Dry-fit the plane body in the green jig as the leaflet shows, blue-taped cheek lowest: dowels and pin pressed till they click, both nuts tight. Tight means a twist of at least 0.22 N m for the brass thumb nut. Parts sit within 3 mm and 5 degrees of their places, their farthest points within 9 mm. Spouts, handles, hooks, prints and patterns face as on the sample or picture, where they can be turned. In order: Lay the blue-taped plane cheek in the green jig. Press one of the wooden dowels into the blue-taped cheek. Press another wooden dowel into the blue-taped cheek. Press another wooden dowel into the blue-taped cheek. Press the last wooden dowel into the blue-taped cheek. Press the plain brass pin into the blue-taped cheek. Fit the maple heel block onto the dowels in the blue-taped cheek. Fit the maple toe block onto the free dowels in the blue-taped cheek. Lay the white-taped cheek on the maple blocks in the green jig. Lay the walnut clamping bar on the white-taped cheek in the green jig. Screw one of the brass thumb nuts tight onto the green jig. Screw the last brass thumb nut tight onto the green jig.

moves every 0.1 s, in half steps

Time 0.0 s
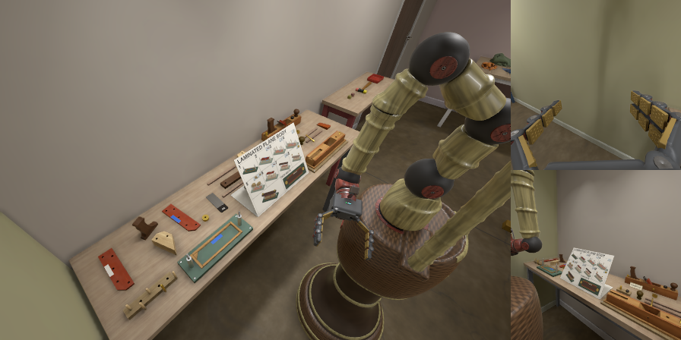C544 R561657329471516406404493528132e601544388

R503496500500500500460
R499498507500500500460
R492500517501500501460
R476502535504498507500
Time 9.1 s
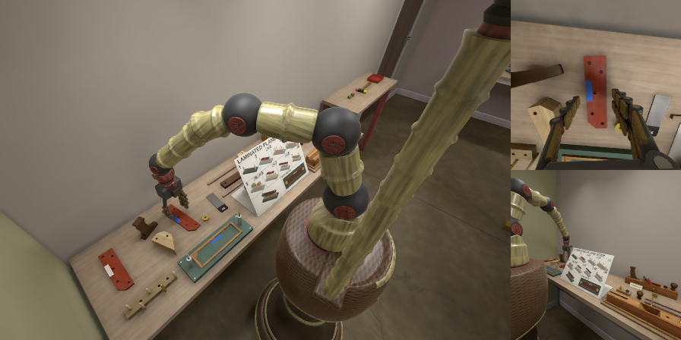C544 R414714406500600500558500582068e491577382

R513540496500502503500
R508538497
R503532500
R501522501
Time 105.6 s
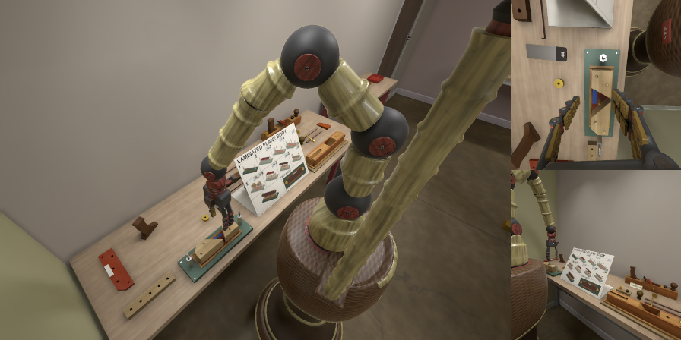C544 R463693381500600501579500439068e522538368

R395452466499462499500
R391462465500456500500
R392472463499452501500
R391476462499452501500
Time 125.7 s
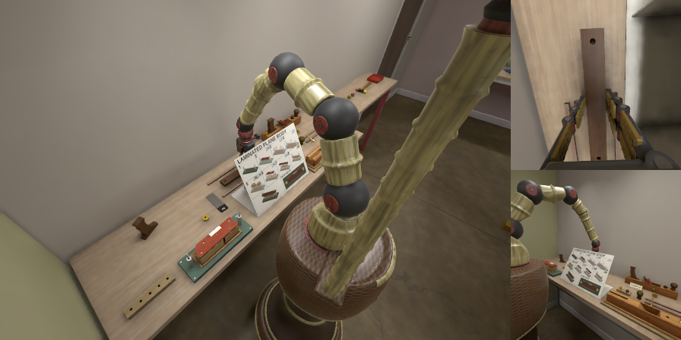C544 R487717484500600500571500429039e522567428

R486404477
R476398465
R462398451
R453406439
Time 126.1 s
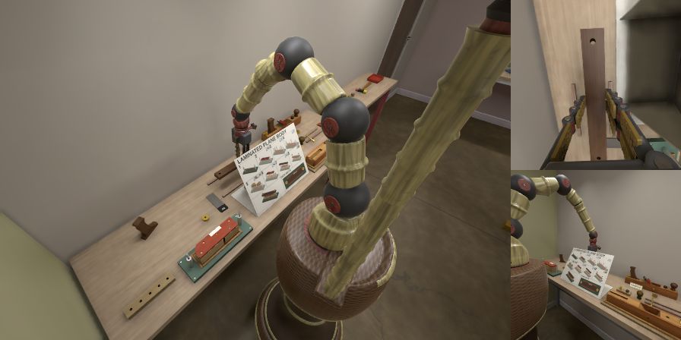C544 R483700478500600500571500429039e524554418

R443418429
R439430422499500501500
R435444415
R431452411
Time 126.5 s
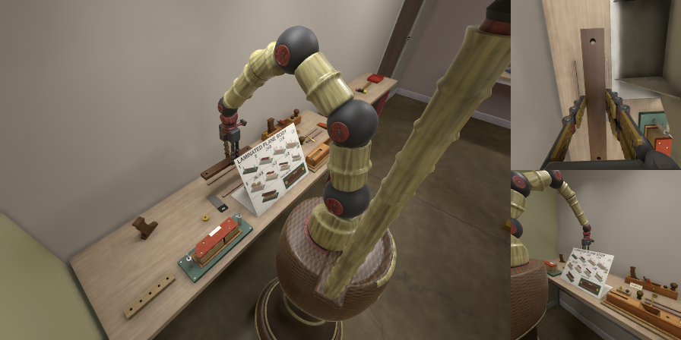C544 R470686464500600501571501429039e523545405

R428462408
R428466408
R431472405
R433474403499498501500
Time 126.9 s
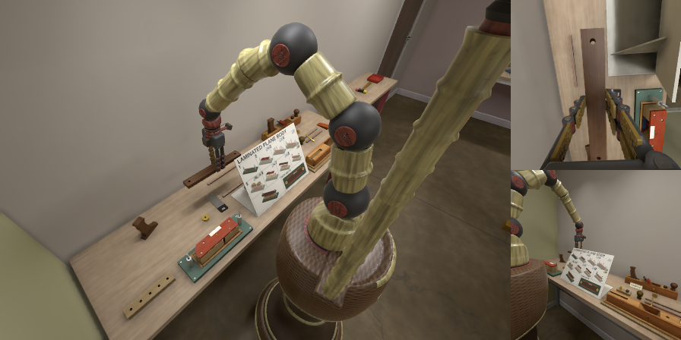C544 R454679443500600501571500429039e519542394

R439480397
R446482393
R456488388
R470494386496498501500
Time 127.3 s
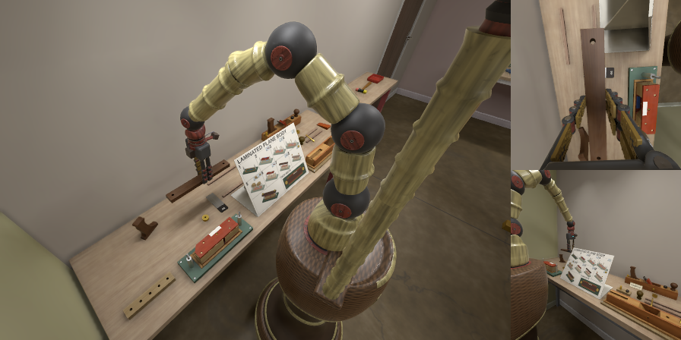C544 R444676424500600501571501430039e517539384

R491504384
R510512385
R532522388
R548528395
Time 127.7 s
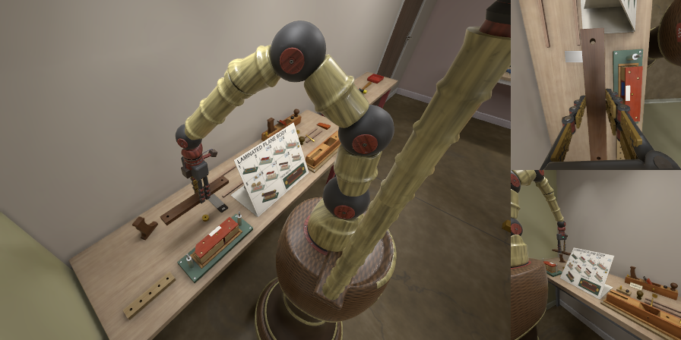C544 R446679398500600500572501430039e519537374

R559534401
R562536407
R563538416
R562536429
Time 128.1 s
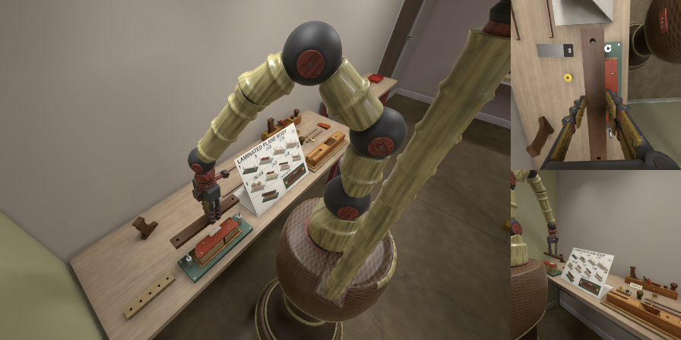C544 R459687380500600501572501430039e523536367

R549534453
R532530476
R516522493
R506512500
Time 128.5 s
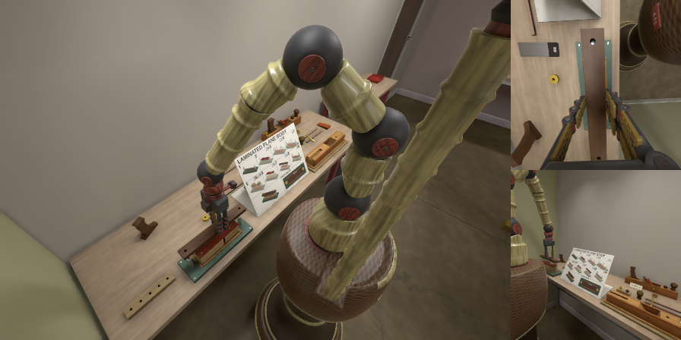C544 R464693375500600500572500430039e523537365

hold
hold
hold
hold
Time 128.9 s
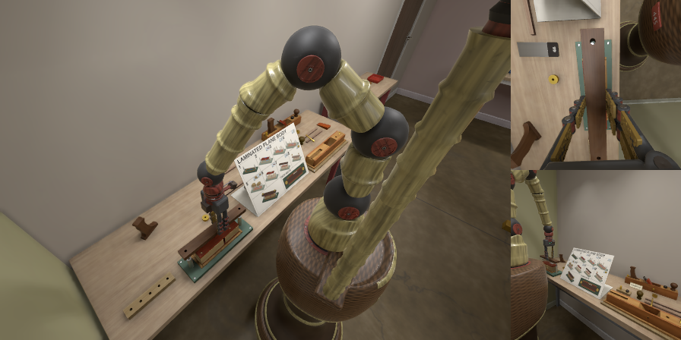C544 R464693375500600500572500430039e523537365

hold
R504498504
hold
hold
hold
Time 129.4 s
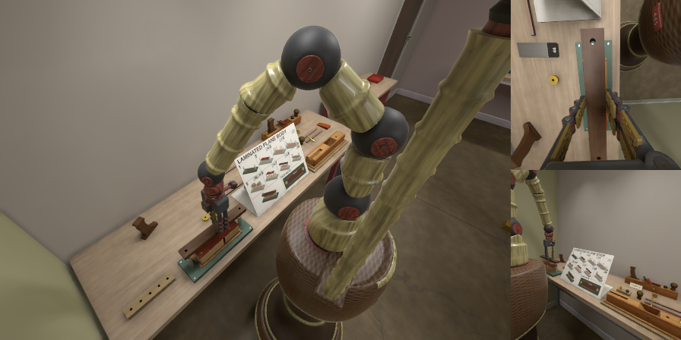C544 R465694375500600500572500430039e523537365

hold
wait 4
R504496501499498501500
R503500500500496500500
R503506500500496500500
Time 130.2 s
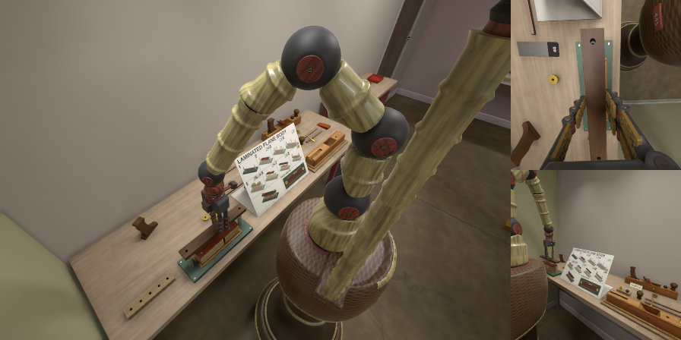C544 R465694375500600499572500431039e523537365

R503508500
R503508500
R503506500
R504508501
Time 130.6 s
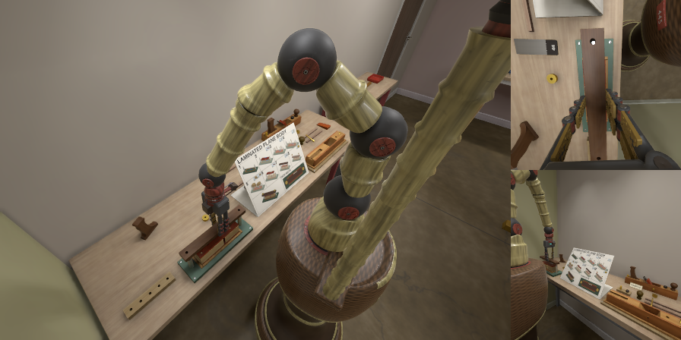C544 R464696375499600499573500432039e521538366

R504510501
R504510501
R504510501
R504510501
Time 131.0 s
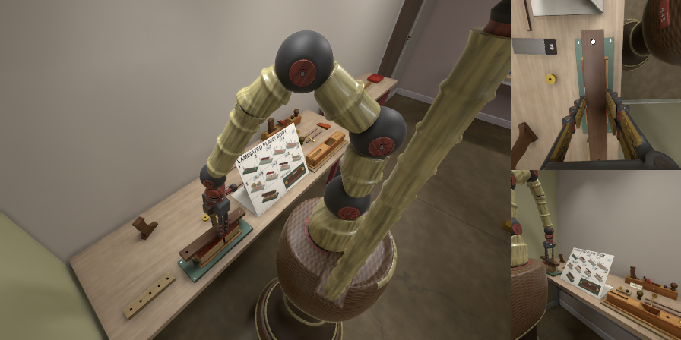C544 R464698375499600499573500432039e520539366

R504512501
R503516500
R501496501500500500500
R501496501501500499500
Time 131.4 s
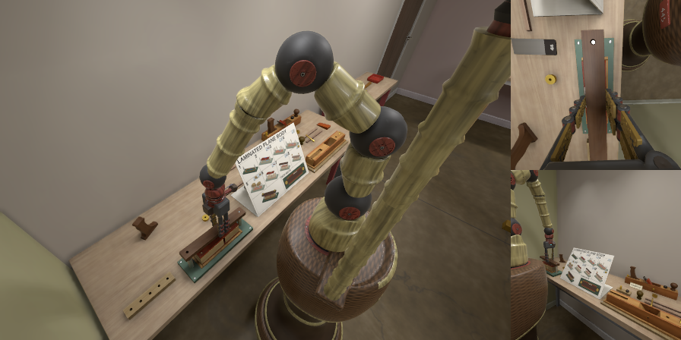C544 R464698375499600499573500431039e519540366

hold
hold
hold
R504494501
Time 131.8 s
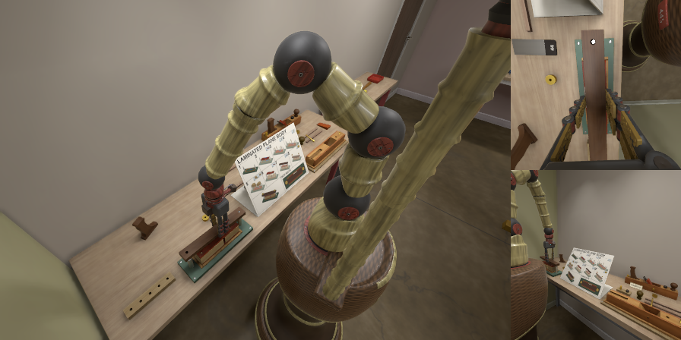C544 R464698375500600499573500432039e520539366

R504496501
R506500500
R507504499500498497500
R507506499
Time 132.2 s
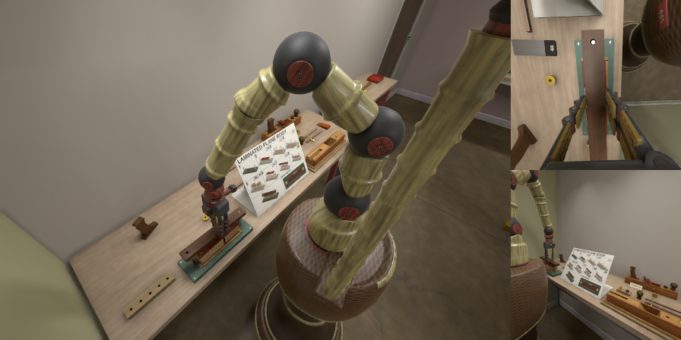C544 R464698375500600500573500431039e519540366

R507508499
R506508500
R506508500
R506510500
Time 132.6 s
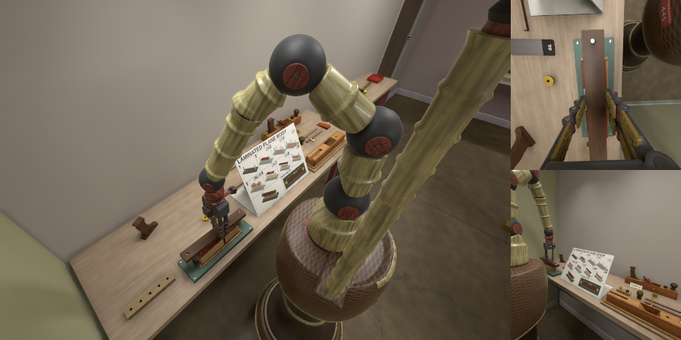C544 R464701375500600499573499431039e518541366

R506510500
R506510500
R506512500
hold
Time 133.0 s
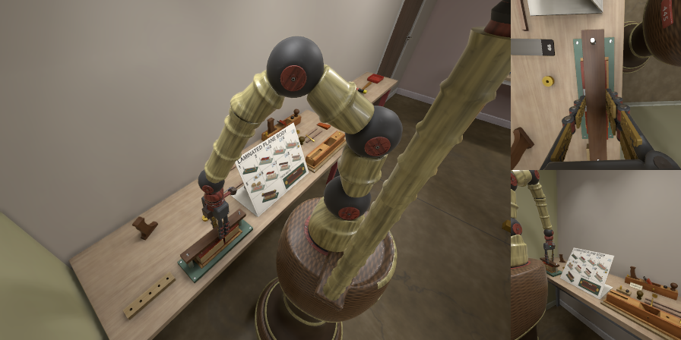C544 R464702375501600500573499431039e516542366

R501496501500500500500
R504496501499498501500
hold
hold
